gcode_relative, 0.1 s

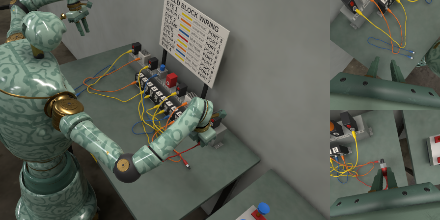R 454 -570 1109, 28 -2 -96, -1 -100 2, 13. L 412 311 1115, 16 -30 -94, -89 -45 -1, 32. Base. Camera -129 -950 1937, 49 50 -71, 79 -60 12

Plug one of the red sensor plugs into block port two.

T1 G91 G1 X-16.0 Y21.5 Z-9.7 A-0.4 B0.5 C0.0 S0.0
